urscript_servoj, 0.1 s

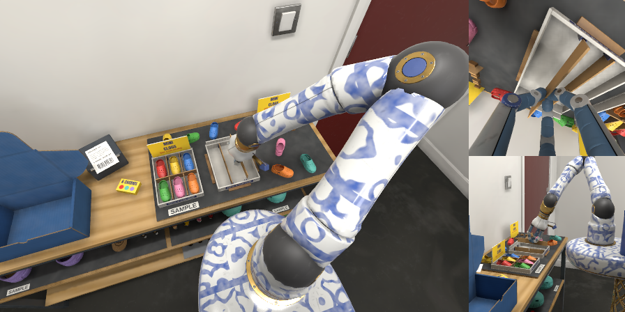R joints 66 40 72 143 -98 35 -6, 436 -15 74, 39 1 -92, 0 100 0, 0, tips 0 -9 147, 6 4 146, -6 5 146. Torso joints 540. Base. Head -17 56. Camera 8 130 732, 53 -16 -83, -29 -96 0
servoj([1.1582, 0.7044, 1.2590, 2.4941, -1.7145, 0.6107, -0.1103])
rq_move(255)
set_thumb([0.000, -0.009, 0.147])
set_index([0.006, 0.004, 0.146])
set_middle([-0.006, 0.005, 0.146])
set_torso([0.540])
set_base([0.000, 0.000, 0.0000])
set_head([-0.2988, 0.9778])

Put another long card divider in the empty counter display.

servoj([1.1500, 0.7052, 1.2545, 2.4812, -1.6777, 0.6133, -0.1373])
set_thumb([0.000, 0.002, 0.141])
set_index([-0.007, -0.004, 0.137])
set_middle([0.007, -0.004, 0.137])
